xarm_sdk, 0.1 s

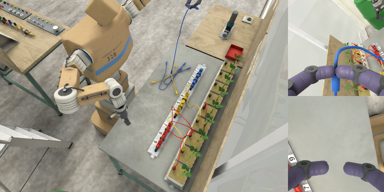R 357 -333 1040, 7 -1 -100, -94 34 -7, 18, tips 0 -17 130, 0 17 131. L 448 254 1458, 33 -91 -26, -68 -3 -73, 0, tips 0 8 131, 0 -8 132. Base. Camera 697 -679 2083, -27 45 -85, 86 51 0
right.set_servo_cartesian([356.5, -332.7, 1040.1, -176.0, 0.9, -109.8])
right.set_gripper_position(120)
right.move_thumb(0.0, -17.3, 130.2)
right.move_index(0.0, 17.1, 130.7)
left.set_servo_cartesian([448.5, 254.2, 1458.3, -109.7, -38.7, -147.4])
left.set_gripper_position(0)
left.move_thumb(0.0, 7.6, 131.0)
left.move_index(0.0, -8.3, 132.2)
base.move(0.0, 0.0, 0.0)

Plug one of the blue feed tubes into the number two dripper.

right.set_servo_cartesian([356.5, -332.6, 1040.1, -176.0, 0.9, -109.8])
right.set_gripper_position(121)
right.move_thumb(0.0, -17.2, 130.5)
right.move_index(0.0, 17.8, 130.7)
left.set_servo_cartesian([448.5, 254.1, 1458.3, -109.7, -38.7, -147.4])
left.move_thumb(0.0, -18.6, 105.4)
left.move_index(0.0, 29.8, 89.2)
base.move(-0.1, 0.1, 0.0)
